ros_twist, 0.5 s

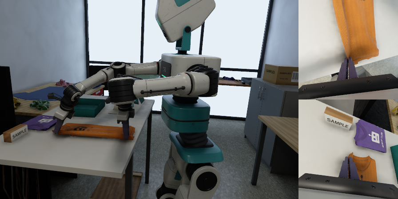R 677 -139 30, 39 -35 -85, -27 -93 25, 4. L 317 -55 26, -8 -25 -97, -27 -93 26, 4. Base. Camera 377 981 480, -16 -96 -24, -99 15 4

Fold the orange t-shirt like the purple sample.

right_twist: {linear: {x: 0.002, y: 0.003, z: -0.001}, angular: {x: 0.00, y: 0.00, z: 0.00}}
right_gripper: {position: 0.000}
left_twist: {linear: {x: 0.000, y: 0.006, z: -0.002}, angular: {x: 0.00, y: 0.00, z: 0.00}}
left_gripper: {position: 0.000}
cmd_vel: {linear: {x: 0.000, y: 0.000}, angular: {z: 0.000}}
